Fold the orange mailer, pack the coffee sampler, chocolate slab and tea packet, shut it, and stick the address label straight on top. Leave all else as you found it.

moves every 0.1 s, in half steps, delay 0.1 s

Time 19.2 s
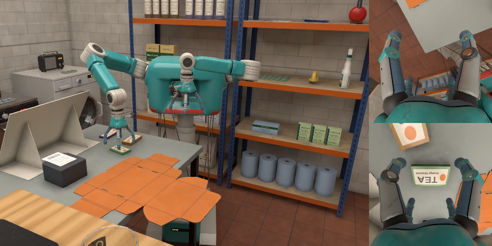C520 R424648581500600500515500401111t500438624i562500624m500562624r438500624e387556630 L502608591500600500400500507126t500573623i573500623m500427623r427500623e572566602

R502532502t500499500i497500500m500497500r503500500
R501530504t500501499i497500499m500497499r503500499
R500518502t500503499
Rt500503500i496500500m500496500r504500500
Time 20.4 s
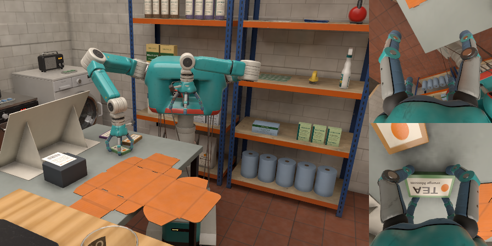C520 R424657581500600499515499401080t500453623i546500623m500546623r455500623e388561628 L502608592500600500400500507126t500573623i573500623m500427623r427500623e572566602

hold
R499474504t500506500e501480506
R501448506500496500500
R506440511500482500500
R511454520500466500500
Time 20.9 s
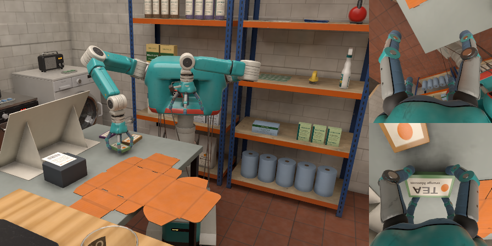C520 R424652581500600500517500401079t500453623i545500623m500546623r456500623e388557629 L502608591500600500400500507126t500573623i573500623m500427623r427500623e572566602

R515472524500454498500
R518484527500448500500
R520492529500444500500
R520494531500444500500e499494504
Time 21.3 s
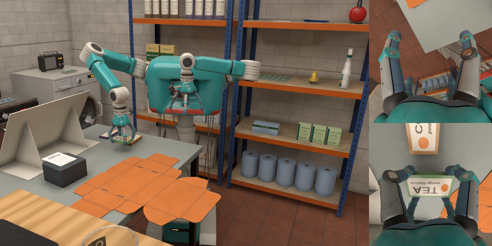C520 R427645586500600500546500411079t500453623i545500623m500546623r456500623e385555632 L502608591500600500400500507126t500573623i573500623m500427623r427500623e572566602

R518496531500446500500e499494504
R518494529500446500500e497496504
R518494529500444498500e498500502
R520494531500444498500e498500502
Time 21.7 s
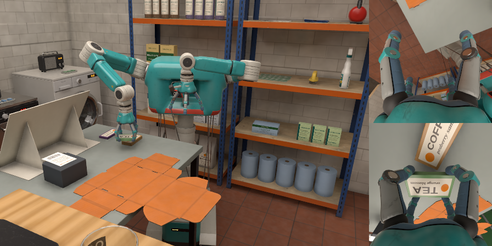C520 R431645592500600500578500437079t500453623i545500623m500546623r456500623e385554633 L502608591500600500400500507126t500573623i573500623m500427623r427500623e572566602

R520494531500444500500e498500502
R518494531500446500500e502498500
R518496529500446500500
R518494529500444500500
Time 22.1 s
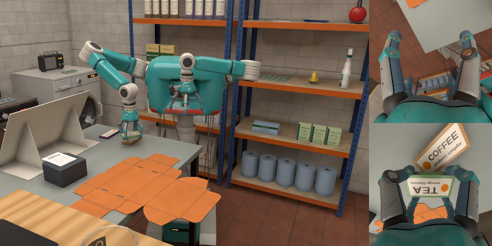C520 R435644598500600500597500475079t500453623i545500623m500546623r456500623e385553634 L502608591500600500400500507126t500573623i573500623m500427623r427500623e572566602

R520494531500444500500
R520494531500446500500i488501499m501488499r510501499
R518494529500446498500i488501499m501488499r510501499e504496499
R516494527500448498500i488501499m501488499r510501499
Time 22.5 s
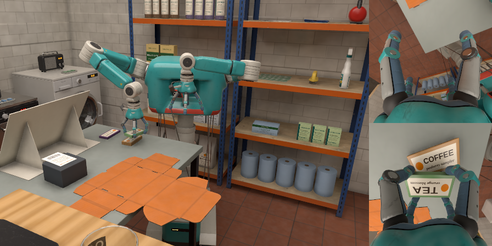C520 R440644605500600500598500521079t500453623i545500623m500546623r456500623e385553633 L502608591500600500400500507126t500573623i573500623m500427623r427500623e572566602

R511496518500468500500i489501499m501488499r510501499
R505498509500488500500i489501499m501488499r510501499
Ri489501499m501488499r510501499
Ri488501499m501488499r510501499
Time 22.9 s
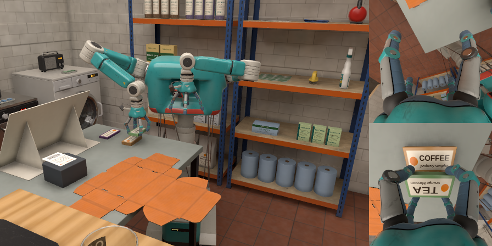C520 R442643608500600500592500540079t500453623i545500623m500546623r456500623e385553633 L502608591500600500400500507126t500573623i573500623m500427623r427500623e572566602

Ri488502499m501488499r510502499
Ri489502499m501488499r510502499
R500496502i489502499m501488499r510502499
R500494502i489502499m501488499r510502499
Ri488502499m502488499r510502499
Ri488502499m502488499r510502499
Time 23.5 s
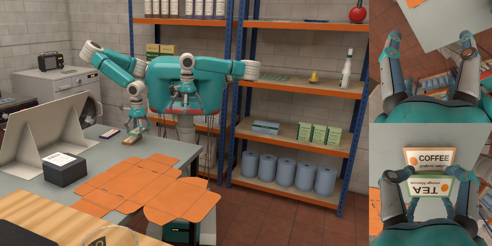C520 R442643608500600501592499540079t500453623i545500623m500546623r456500623e385553633 L502608591500600500400500507126t500573623i573500623m500427623r427500623e572566602

Ri489502499m502488499r510502499
Ri489502499m502488499r510502499
R491504505i488502499m502488499r510502499
R472516512i488502499m502488499r510502499
R461526516i488502499m502488499r510502499
R465530517i488502499m502488499r510502499 L500496502
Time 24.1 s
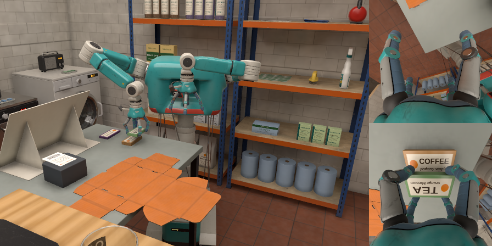C520 R439645609500600500592500540079t500453623i545500624m500546623r456500623e383553634 L502608591500600500400500507126t500573623i573500623m500427623r427500623e572566602

R478528511i488502499m502488499r510502499
R489524504i488502499m502488499r510502499
R496516501t500503500i494501500m501494500r505501500
R500508502t500499500i500500501m500499500r501500500
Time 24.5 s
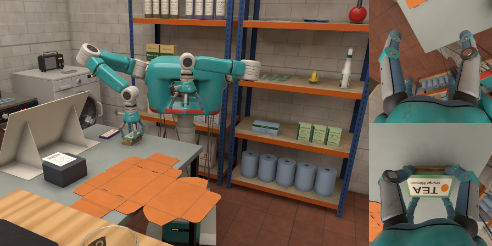C520 R434651611500600500592500540079t500453623i545500624m500546623r456500623e380557636 L502608591500600500400500507126t500573623i573500623m500427623r427500623e572566602

R502500502t500498500i501500500m500501500r499500500
Rt500497500i502500500m500503500r497500500
Rt500497500i503500500m500504500r496500500
Rt500493500i508500500m500508500r490500500
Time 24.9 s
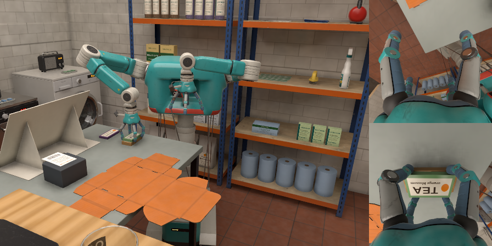C520 R434653611500600500592500540085t500450623i548500624m500548624r453500623e380558636 L502608591500600500400500507126t500573623i573500623m500427623r427500623e572566602

Rt500491500i512500499m500511500r488500500
Rt500494500i509500499m500508500r491500500
hold
Ri501500500
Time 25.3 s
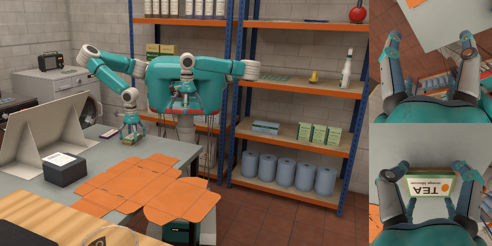C520 R434653611500600500592500540103t500442623i559500623m500558624r441500623e380558636 L502608591500600500400500507126t500573623i573500623m500427623r427500623e572566602

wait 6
R500500502
R500506502
R500514502
R500518502e507506491
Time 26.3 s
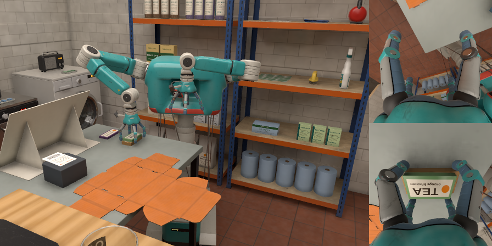C520 R434655611500600500592500540104t500442623i559500623m500558624r441500623e380559635 L502608591500600500400500507126t500573623i573500623m500427623r427500623e572566602

R500516502
hold
hold
hold
Rt500509500i492500500m500493500r508500500
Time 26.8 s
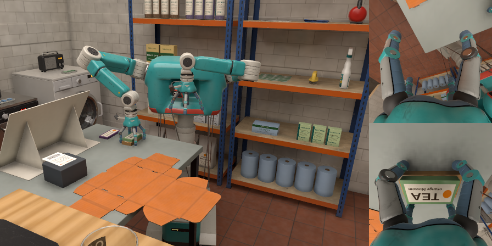C520 R434657611500600500592500540104t500442623i559500623m500558624r441500623e381560634 L502608591500600500400500507126t500573623i573500623m500427623r427500623e572566602

Rt500512500i489500500m500490500r511500500
Ri489500500m500490500r511500500
Rt500506500i489500500m500490500r512500500
Rt500504500i488500500m500489500r512500500
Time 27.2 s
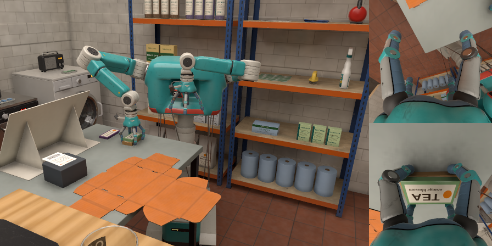C520 R434657611500600500592500540083t500452623i548500623m500549624r450500623e381559634 L502608591500600500400500507126t500573623i573500623m500427623r427500623e572566602

Rt500495500i499500500m500500499r501500500
Rt500497500i495500499m500496499r505500500
Rt500502500i489500499m500490499r509500499
Rt500506500i485500498m500486499r514500499
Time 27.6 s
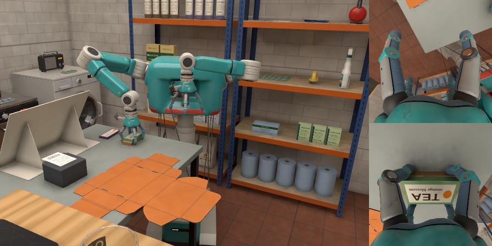C520 R434657611500600500592500540083t500450624i546500623m500546623r454500623e381559634 L502608591500600500400500507126t500573623i573500623m500427623r427500623e572566602

hold
Rr511500499
hold
hold
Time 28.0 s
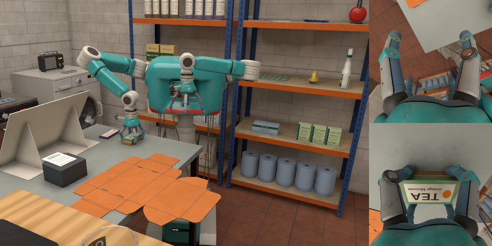C520 R434657611500600500592500540081t500451624i546500623m500545623r456500623e381559634 L502608591500600500400500507126t500573623i573500623m500427623r427500623e572566602

R500472502
R498448502
R493442505
R484454512
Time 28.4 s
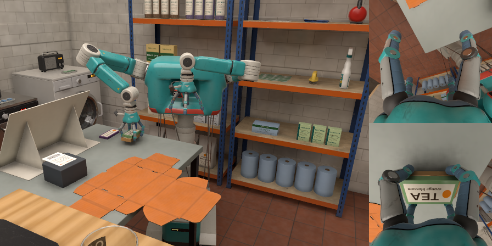C520 R433649611500600500592500540081t500451624i546500623m500545623r456500623e379555638 L502608591500600500400500507126t500573623i573500623m500427623r427500623e572566602

R462470523500502500500m501488499
R442480534500504500500m501488499
R429486542500504500500
R426488546500504500500e447500585
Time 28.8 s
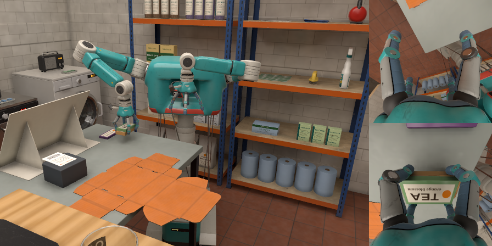C520 R422644618500600500593499538081t500451624i546500623m500545623r456500623e369554651 L502608591500600500400500507126t500573623i573500623m500427623r427500623e572566602

R426490546500504500500e454504588
R436490539500504500500m501488499
R462494525m501488499
Rm501488499
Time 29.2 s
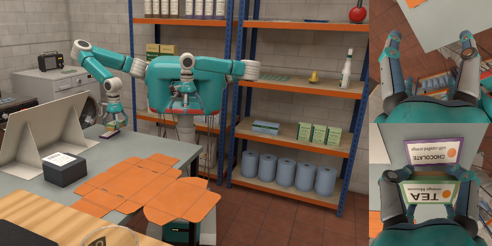C520 R410643625501600500594499535081t500451624i546500623m500545623r456500623e362555666 L502608592500600500400500507126t500573623i573500623m500427623r427500623e572566602

Rm502488499
Rm502488499
R495498503m502488499
R480510513m502488499
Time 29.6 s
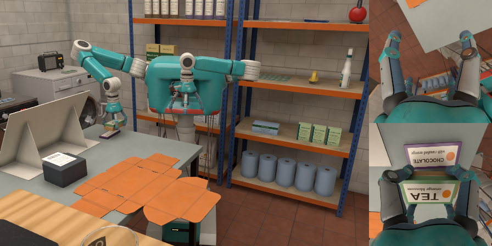C520 R409643626500600501593499536081t500451624i546500623m500545623r456500623e361555668 L502608591500600500400500507126t500573623i573500623m500427623r427500623e572566602

R466526525500498500500m502488499
R461532529500496500500m502488499
R466532525m502488499
R480530515m502488499
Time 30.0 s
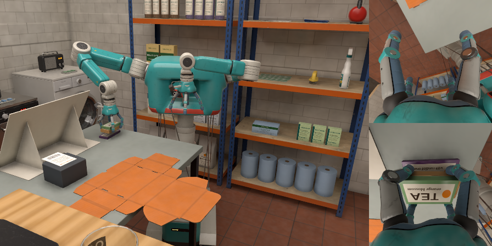C520 R402649630500600501593499537081t500451624i546500623m500545623r456500623e359558673 L502608592500600500400500507126t500573623i573500623m500427623r427500623e572566602

R493526507t500504500i489500499m502491499r508500499
R500514502498498500500t500501500i496500500m501497500r503500500
Rt500499500i501500500m500501500r499500500
R500498502500500500500t500498500i502500500m500502500r498500500
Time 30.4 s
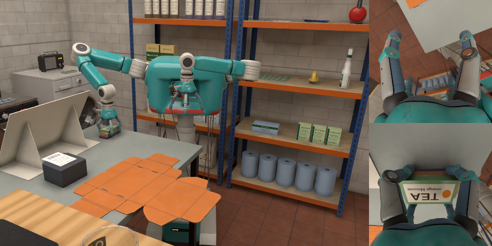C520 R400654632500600500592500538083t500450624i547500623m500546623r455500623e358560674 L502608591500600500400500507126t500573623i573500623m500427623r427500623e572566602

R500498500t500497500i503500500m500503500r497500500
Rt500496500i504500500m500504500r496500500
Rt500490500i512500500m500513500r486500500
Rt500493500i510500500m500510500r488500500
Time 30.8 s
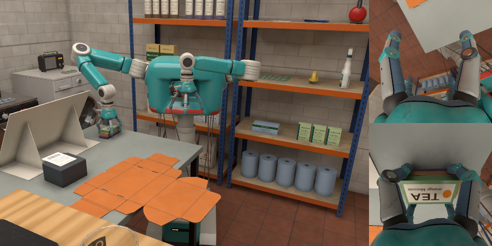C520 R400654632500600500593500538090t500447624i551500623m500550623r452500623e358560674 L502608591500600500400500507126t500573623i573500623m500427623r427500623e572566602

Ri506500500
hold
hold
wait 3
R500464500 L514498500t500496500i496500500m500504500r504500500
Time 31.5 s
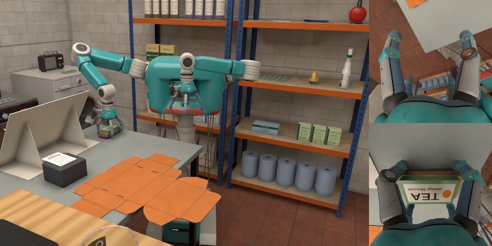C520 R400654632500600500593500538104t500441624i558500623m500559623r441500623e358560674 L502608591500600500400500507126t500573623i573500623m500427623r427500623e572566602

R500430500 L528498500t500488500i488500500m500512500r512500500
R502414502 L536496499t500488500i488500500m500512500r512500500
R502422502 L534496501t500490500i489500500m500511500r511500500
R500452502 L520498499t500494500i489500500m500511500r511500500
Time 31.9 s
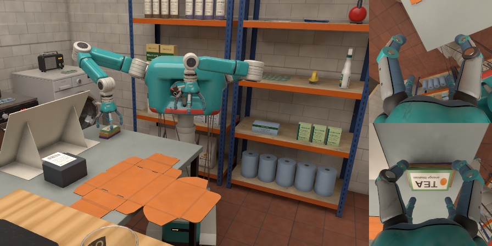C520 R401642632500600500593500538105t500441624i558500623m500559623r441500623e357558681 L507608591500600500400500507111t500562623i562500624m500438624r438500624e577566602

R500482500 Lt500495500i489500500m500511500r511500500
Lt500495500i489500500m500511500r511500500
Lt500494500i489500500m500511500r511500500
R500498502 Lt500493500i489500500m500511500r511500500
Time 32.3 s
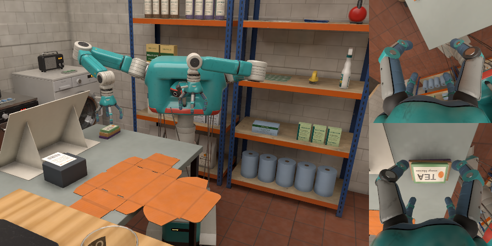C520 R401636632500600500593499538105t500441624i558500623m500559623r441500623e357558684 L510608591500600500400500507089t500554624i548500623m500452624r452500624e580566602

Lt500492500i488500500m500512500r512500500
L499494504t500491500i488500500m500512500r512500500
Lt500491500i488500500m500512500r512500500
Lt500489500i487500500m500513500r513500500
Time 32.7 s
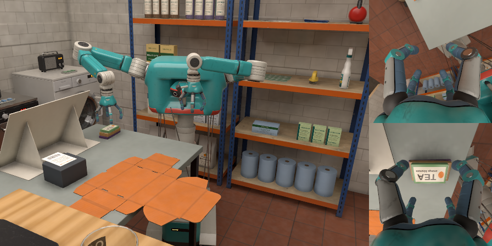C520 R401636632500600500593499538105t500441624i558500623m500559623r441500623e357558684 L510608591500600500400500507068t500545624i537500624m500463624r463500624e580566602

Lt500488500i489500500m500511500r511500500
Lt500487499i494500499m500506499r506500499
Lt500487499i496500499m500504499r504500499
Lt500495498i490500497m500510497r510500497
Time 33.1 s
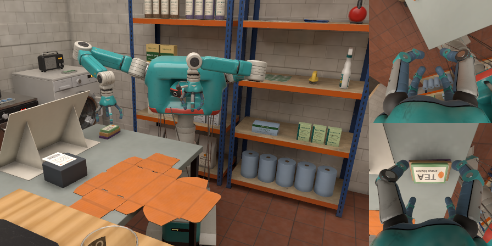C520 R401637632500600501593499538105t500441624i558500623m500559623r441500623e357558684 L510608591500600500400500507041t500531623i524500624m500476624r476500624e580566602

Lt500498500i498500500m500502500r502500500
R503494496500502502500 Lt500495498i493500497m500507497r507500497
R504488486499508506500 Lt500484494i481500490m500519490r519500490
R509480477499514508500 Lt500499501i502500501m500498501r498500501
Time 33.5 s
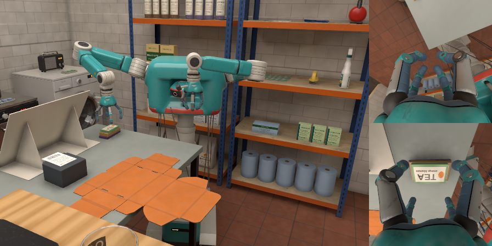C520 R401636631499600500593500537105t500441624i558500623m500559623r441500623e358557682 L510608591500600500400500507025t500522622i517500621m500483621r483500621e580566602

R517474468499520508500e509494457 Lt500497499i495500498m500505498r505500498
R528468460499524510500e511498441 Lt500506503i512500505m500488505r488500505
R539464455499530510500e519500426 Lt500504502
R554462453495532509500e524500421
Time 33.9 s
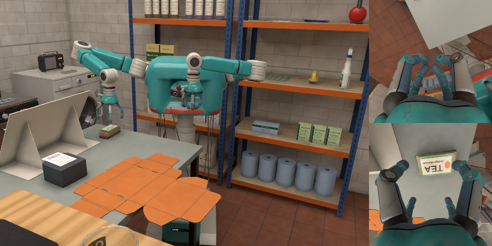C520 R404631624494600500597506524105t500441624i558500623m500559623r441500623e359556674 L510608591500600500400500507017t500518621i513500620m500487620r487500620e580566602

R565460457493534505500e530504420
R577458461494536501500e533512418 Li502500501m500498501r498500501
R584458468494536497500e534520420
R584460476497536495500e536526424
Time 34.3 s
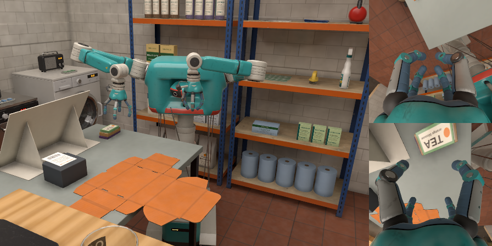C520 R418623614489599498599511499105t500441624i558500623m500559623r441500623e365557656 L510608591500600500400500507029t500522623i521500623m500479623r479500623e580566602

R581462486497534491500e538528433
R576466493500532490500e535530443
R565468498500528490500e531530452
R552472502501522492500e526526461
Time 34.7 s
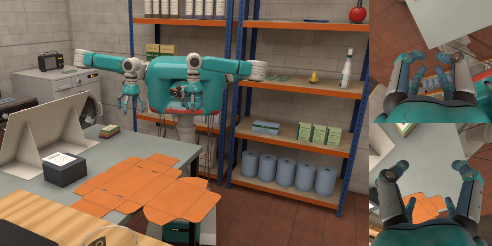C520 R437615610495600499596504471105t500441624i558500623m500559623r441500623e374564639 L510608591500600500400500507030t500522623i521500623m500478623r479500623e580566602

R538478504501516492500e518520474
R522486503501510494500e510516485
R510494503e505510493
Re502500498
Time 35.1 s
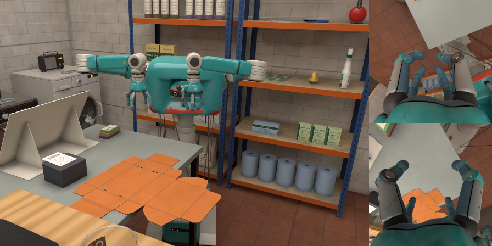C520 R444611610500600500592500461105t500441624i558500623m500559623r441500623e377567635 L510608591500600500400500507030t500522623i521500623m500478623r479500623e580566602

R500498502500500500500
hold
R500496502
B498500503
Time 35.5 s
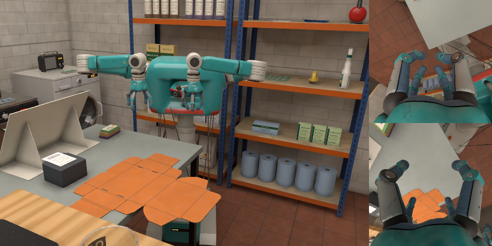C520 R444611610500600500592500461105t500441624i558500623m500559623r441500623e377567635 L510608591500600500400500507030t500522623i521500623m500478623r479500623e580566602

B494500511
B489500523
R501496504 B483500534
L503496505 B478501543
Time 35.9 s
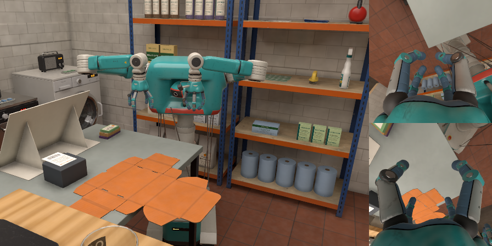C520 R446611611500600500593500463105t500441624i558500623m500559623r441500623e378567634 L512608594500600500400500504030t500522623i522500623m500478623r479500623e582566607

R502498502 B474502553
B470502565
B466503579
R502496502 L502498502 B463503589
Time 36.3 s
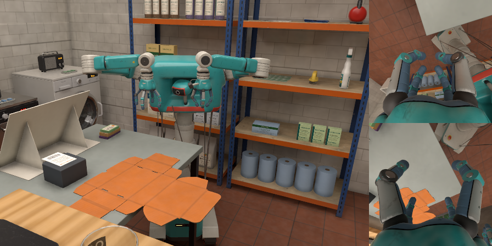C520 R455611616500600500597500474105t500441624i558500623m500559623r441500623e385567631 L523608607500600500400500493030t500522623i522500623m500478623r479500623e591566628

B460504599
L502498500 B459505604
R500498500 B459507607
R500498498500498500500 B458508608
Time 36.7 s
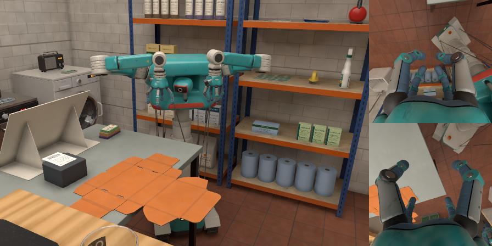C520 R472611627500600500600500497105t500441624i558500623m500559623r441500623e403567625 L540608633500600500404500471030t500522623i522500623m500478623r479500623e602566674

L500498500500498500500 B458510608
R500498502 B460512605
B462514601
B464516597
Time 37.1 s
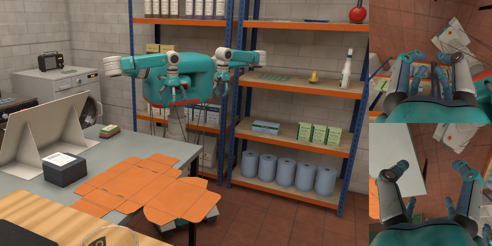C520 R485611638500600500598500518105t500441624i558500623m500559623r441500623e416567621 L551608657500600500413500451030t500522623i522500623m500478623r479500623e604566704

B467517590
B470520582
B474521574
B479523565
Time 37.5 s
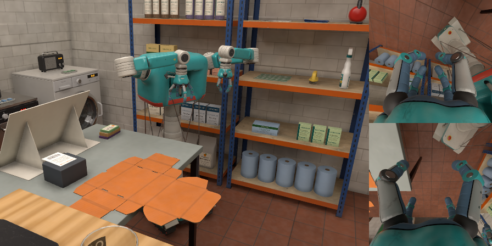C520 R496611649500600500594500535105t500441624i558500623m500559623r441500623e430567620 L556608680500600500423500436030t500522623i522500623m500478623r479500623e600566735

B484524555
R498498498500502500500 L500498498500502500500 B488525545
L500498498 B494526533
B501528522
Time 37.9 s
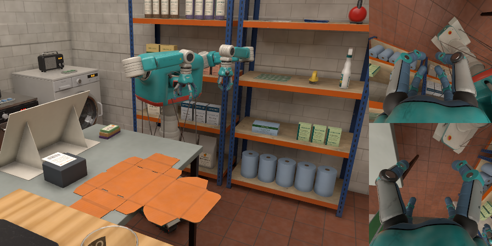C520 R501611654500600500590500544105t500441624i558500623m500559623r441500623e439567619 L559608691500600500429500429030t500522623i521500623m500478623r479500623e596566751

B509529505
L501500496 B517529490
B524529489
R496498501 B530529492
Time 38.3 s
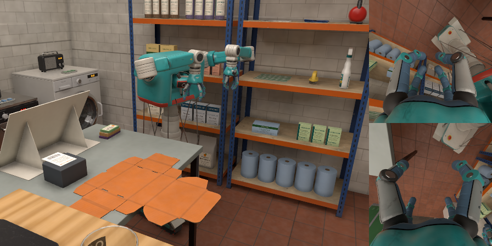C520 R515611651500600500586500552105t500441624i558500623m500559623r441500623e458567610 L569608693500600500436500423030t500522623i522500623m500478623r479500623e602566756

B537529495
B544529499
B550529502
B555529503
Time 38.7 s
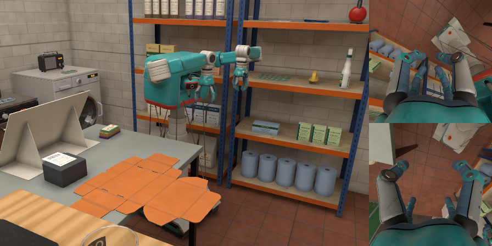C520 R530611643500600500583500555105t500441624i558500623m500559623r441500623e473567600 L583608687500600500439500421030t500522623i522500623m500478623r479500623e612566751

B559529504
B563529505
B566529507
B568529508
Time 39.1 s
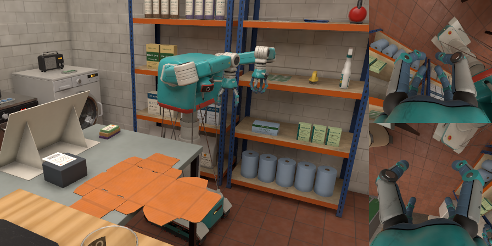C520 R563611628500600500578500562105t500441624i558500623m500559623r441500623e514567578 L611608676500600500446500416030t500522623i522500623m500478623r479500623e638566742

B569529508
B570529508
R500496502 B569529508
B568530507
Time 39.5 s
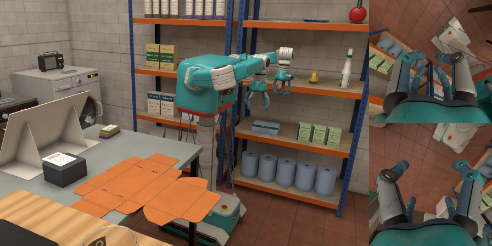C520 R594611617500600500573500568105t500441624i558500623m500559623r441500623e544567565 L638608669500600500453500412030t500522623i522500623m500478623r479500623e656566737

B566530506
B563530505
B560530503
B556530500
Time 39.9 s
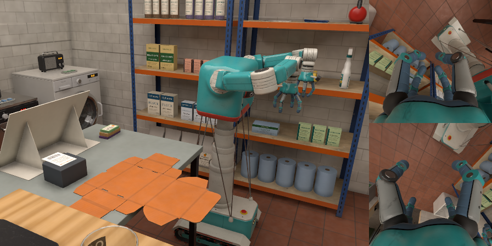C520 R627611607500600500567500574105t500441624i558500623m500559623r441500623e582567552 L667608663500600500461500408030t500522623i522500623m500478623r479500623e679566733

B551530499
B546530497
B541530494
B534531491
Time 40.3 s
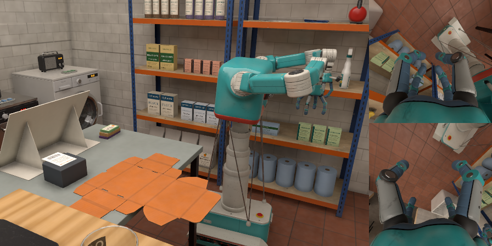C520 R656611602500600500562500579105t500441624i558500623m500559623r441500623e617567543 L691608660500600500467500406030t500522623i522500623m500478623r479500623e700566730

R496498499 B527531488
B520531484
B513531482
B507532479
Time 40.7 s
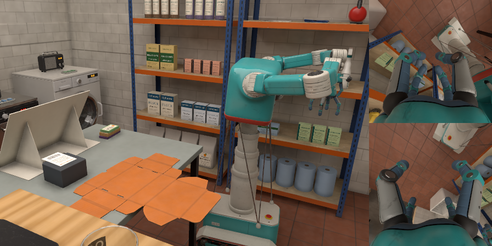C520 R666611600500600500560500580105t500441624i558500623m500559623r441500623e626567541 L700608659500600500470500405030t500522623i522500623m500478623r479500623e706566730

B504531479
B503530488
B504529491
B505529484
